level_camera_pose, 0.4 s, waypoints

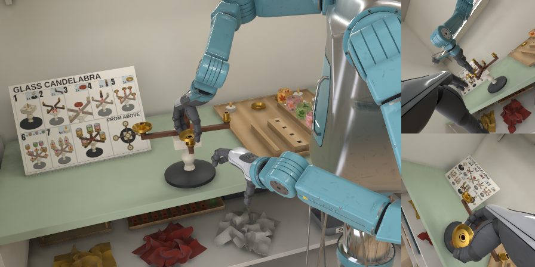R -74 558 1152, 0 100 0, -58 0 82, 53, tips 15 12 125, 24 80 125, 6 80 125. L 30 590 949, -31 84 44, 49 54 -68, 96, tips 15 12 123, 21 -106 124, 4 -106 125. Base. Camera 763, -3 44 90, 100 8 0
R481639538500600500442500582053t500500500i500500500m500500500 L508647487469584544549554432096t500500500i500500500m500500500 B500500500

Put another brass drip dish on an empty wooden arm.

R481642538500600500442500582039t500507500i500497500m500496500 L507647487
